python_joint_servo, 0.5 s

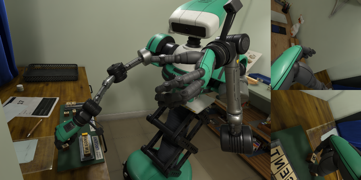R joints 67 17 -70 63 21 -69 40, 668 -124 786, 2 -34 -94, 100 8 0, 16, tips 15 24 124, 15 66 126, 6 44 74, -10 40 66, -21 39 60. L joints 57 31 -3 122 30 -96 110, 569 236 1246, 72 -64 -26, -59 -77 25, 96, tips 15 12 123, 21 -106 124, 4 -106 125, -13 -107 122, -28 -104 102. Torso joints 235. Base. Camera 825 443 1364, -62 -65 -45, -76 64 12
right.servo_j([1.173, 0.299, -1.217, 1.108, 0.366, -1.197, 0.702])
right.gripper.move(0.016)
right.move_thumb(0.015, 0.024, 0.124)
right.move_index(0.015, 0.066, 0.126)
right.move_middle(0.006, 0.044, 0.074)
right.move_ring(-0.010, 0.040, 0.066)
right.move_little(-0.021, 0.039, 0.060)
left.servo_j([0.991, 0.535, -0.052, 2.126, 0.531, -1.670, 1.917])
left.gripper.move(0.096)
left.move_thumb(0.015, 0.012, 0.123)
left.move_index(0.021, -0.106, 0.124)
left.move_middle(0.004, -0.106, 0.125)
left.move_ring(-0.013, -0.107, 0.122)
left.move_little(-0.028, -0.104, 0.102)
torso.move(0.235)
base.move(0.000, 0.000, 0.000)

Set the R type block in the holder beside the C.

right.servo_j([1.183, 0.326, -1.203, 1.161, 0.380, -1.228, 0.684])
right.gripper.move(0.000)
right.move_thumb(0.016, 0.036, 0.122)
right.move_index(0.017, 0.052, 0.122)
right.move_middle(0.006, 0.044, 0.072)
right.move_ring(-0.010, 0.040, 0.064)
right.move_little(-0.021, 0.039, 0.058)
